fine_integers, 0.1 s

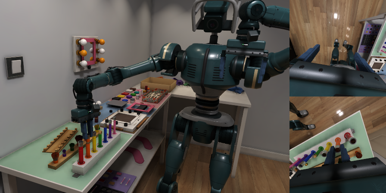R 547 -358 141, 2 10 -100, 100 -8 1, 18. L 379 173 438, 0 0 -100, 0 -100 0, 110. Base. Camera 1166 226 556, -85 -45 -27, -48 88 5
54700,-35826,14100,-22667,-20881,-1210,1780,37930,17297,43793,31412,23,4,11000,0,0,0

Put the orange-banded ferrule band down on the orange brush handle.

54701,-35826,13299,-22670,-20878,-1207,0,37925,17285,43797,31414,21,5,11000,-12,-1,-2
